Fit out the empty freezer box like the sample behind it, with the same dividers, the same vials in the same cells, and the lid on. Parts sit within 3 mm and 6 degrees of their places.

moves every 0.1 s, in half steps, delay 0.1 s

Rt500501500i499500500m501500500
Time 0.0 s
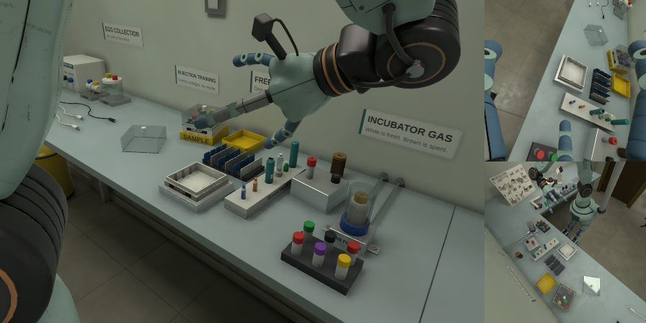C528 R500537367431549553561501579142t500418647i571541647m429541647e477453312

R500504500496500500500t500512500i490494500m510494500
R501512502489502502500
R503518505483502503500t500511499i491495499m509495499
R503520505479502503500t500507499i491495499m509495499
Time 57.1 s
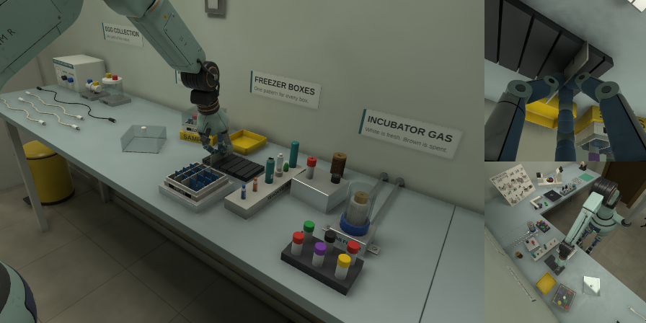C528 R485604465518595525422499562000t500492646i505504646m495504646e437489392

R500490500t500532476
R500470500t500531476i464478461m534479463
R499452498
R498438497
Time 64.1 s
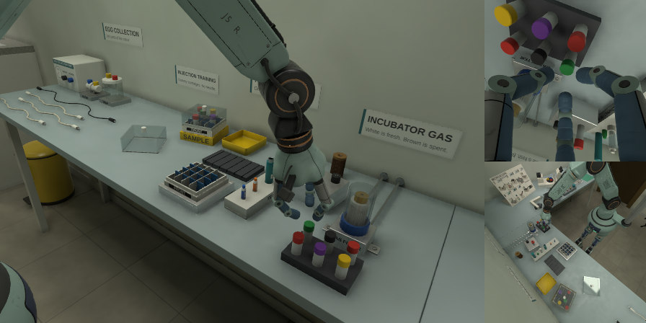C528 R534588374528596510439509579029t500477647i519512646m481511647e451472352

R510520508
R511524510
R511526510
R507526505499502498500
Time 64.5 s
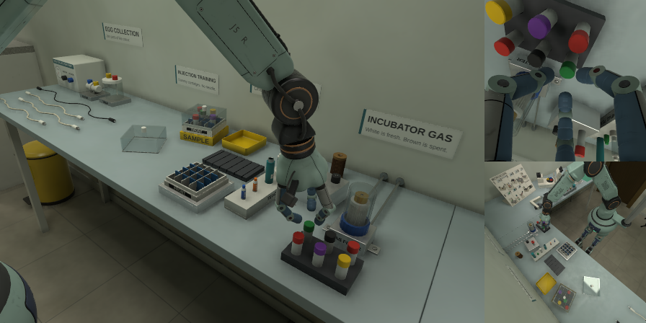C528 R536593375527596509439510579029t500477647i519512646m481511647e454475353

R503526501
R500526500
R500524500
R500516500
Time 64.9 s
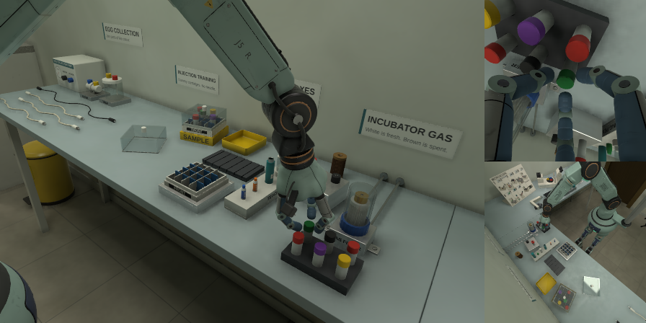C528 R536598376528596508440511579029t500477647i519512646m481511647e457478354

hold
hold
hold
Rt500505500i496497500m504498500
hold
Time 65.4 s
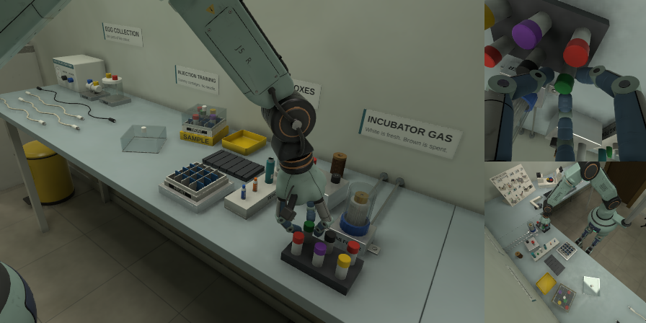C528 R536600376528596508440511579029t500477647i519512646m481511647e458479355

Rt500506500i496497500m504497500
Rt500506500i496497500m504497500
Rt500501500i499500500m504497500
Rt500502499i498499499m502499499
